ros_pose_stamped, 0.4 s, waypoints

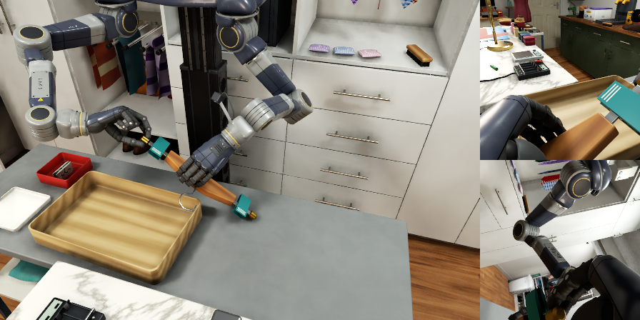R 481 81 218, -3 81 -58, -79 33 51, 10, tips 14 32 124, 23 57 125, 6 58 125, -10 43 56, -22 42 51. L 485 201 142, 2 -63 -77, -98 15 -14, 40, tips 15 -19 124, 21 -73 125, 4 -74 125, -12 -73 122, -28 -70 109. Base. Camera 1142 561 743, -75 -24 -61, -31 95 0
right_pose: {position: {x: 0.4814, y: 0.0807, z: 0.2176}, orientation: {x: -0.398, y: 0.794, z: 0.418, w: 0.189}}
right_gripper: {position: 0.0103}
right_thumb: {thumb_x: 0.0143, thumb_y: 0.0325, thumb_z: 0.1240}
right_index: {index_x: 0.0232, index_y: 0.0572, index_z: 0.1248}
right_middle: {middle_x: 0.0061, middle_y: 0.0585, middle_z: 0.1248}
right_ring: {ring_x: -0.0101, ring_y: 0.0426, ring_z: 0.0559}
right_little: {little_x: -0.0220, little_y: 0.0418, little_z: 0.0508}
left_pose: {position: {x: 0.4845, y: 0.2009, z: 0.1425}, orientation: {x: 0.597, y: -0.728, z: 0.266, w: 0.206}}
left_gripper: {position: 0.0399}
left_thumb: {thumb_x: 0.0154, thumb_y: -0.0188, thumb_z: 0.1244}
left_index: {index_x: 0.0211, index_y: -0.0732, index_z: 0.1254}
left_middle: {middle_x: 0.0040, middle_y: -0.0742, middle_z: 0.1250}
left_ring: {ring_x: -0.0125, ring_y: -0.0731, ring_z: 0.1215}
left_little: {little_x: -0.0282, little_y: -0.0698, little_z: 0.1093}
base: {forward: 0.0000, left: 0.0000, turn_left: 0.000}

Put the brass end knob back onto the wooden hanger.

right_pose: {position: {x: 0.4812, y: 0.0802, z: 0.2186}, orientation: {x: -0.019, y: 0.885, z: 0.464, w: -0.007}}
right_gripper: {position: 0.0000}
right_thumb: {thumb_x: 0.0163, thumb_y: 0.0429, thumb_z: 0.1210}
right_index: {index_x: 0.0222, index_y: 0.0528, index_z: 0.1234}
right_middle: {middle_x: 0.0056, middle_y: 0.0543, middle_z: 0.1234}
right_ring: {ring_x: -0.0107, ring_y: 0.0425, ring_z: 0.0561}
right_little: {little_x: -0.0215, little_y: 0.0414, little_z: 0.0513}
left_pose: {position: {x: 0.4833, y: 0.2003, z: 0.1438}, orientation: {x: 0.597, y: -0.729, z: 0.264, w: 0.205}}
left_gripper: {position: 0.0254}
left_thumb: {thumb_x: 0.0177, thumb_y: -0.0579, thumb_z: 0.1112}
left_index: {index_x: 0.0201, index_y: -0.0526, index_z: 0.1203}
left_middle: {middle_x: 0.0044, middle_y: -0.0621, middle_z: 0.1217}
left_ring: {ring_x: -0.0116, ring_y: -0.0670, ring_z: 0.1208}
left_little: {little_x: -0.0279, little_y: -0.0680, little_z: 0.1093}
base: {forward: 0.0000, left: -0.0001, turn_left: 0.000}
